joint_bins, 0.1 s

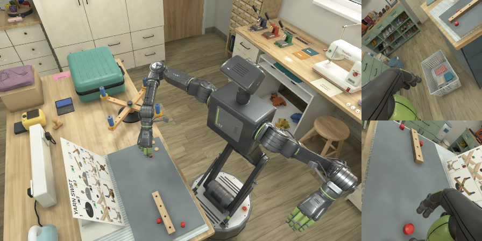R joints 110 77 -122 122 86 -42 2, 409 -260 65, -1 -1 -100, 74 67 -2, 44, tips 15 17 125, 24 76 125, 6 76 126, -10 40 66, -22 39 60. L joints 126 129 -81 127 101 -97 -9, 201 475 205, 0 1 -100, -98 17 0, 96, tips 15 12 123, 21 -106 124, 4 -106 125, -13 -107 122, -28 -104 102. Torso joints 454. Base. Camera 814 460 1150, -46 -52 -72, -75 66 0

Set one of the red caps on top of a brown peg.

127 127 128 128 128 129 127 119 128 128 128 128 128 128 128 128 128 128 128 128 128 128 128 128 128 128 128 128 128 128 255 128 128 128 128 128 128 128 128 128 128 128 128 128 128 128 128 128 128 128
